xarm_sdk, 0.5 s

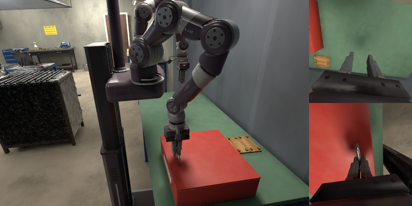R 159 -276 137, 0 0 -100, -100 -3 0, 10. L 304 205 308, -1 1 -100, 0 100 1, 40. Base. Camera 18 -867 631, 9 91 -40, 99 -12 -4
right.set_servo_cartesian([159.2, -276.3, 137.5, 179.9, 0.0, -88.5])
right.set_gripper_position(89)
left.set_servo_cartesian([303.7, 204.7, 307.9, 179.5, -0.6, 179.8])
left.set_gripper_position(365)
base.move(0.0, 0.0, 0.0)

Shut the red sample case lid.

right.set_servo_cartesian([158.5, -276.9, 135.2, 179.8, 0.0, -88.5])
right.set_gripper_position(360)
left.set_servo_cartesian([303.6, 204.6, 307.9, 179.5, -0.6, 179.8])
base.move(0.1, 0.0, 0.0)
